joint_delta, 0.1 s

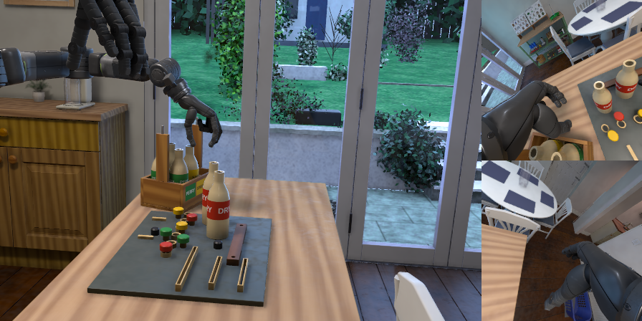R joints 114 38 -81 70 -110 94 -132, 595 -287 460, 0 0 -100, 94 -34 0, 96, tips 15 -12 123, 21 106 124, 4 106 125, -13 107 122, -28 104 102. L joints 103 80 -104 94 76 -51 38, 507 477 213, 6 -13 -99, -96 -27 -2, 35, tips 15 -22 124, 24 -72 126, 7 -72 125, -10 -40 66, -22 -40 58. Torso joints 324. Base. Camera 898 -899 494, -19 96 -23, 98 21 4

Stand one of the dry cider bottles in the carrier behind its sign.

R499500502500499501500500t500500500 L523436461518422480715501t500500500i500500500m500500500r500500500l500500501 B500500500
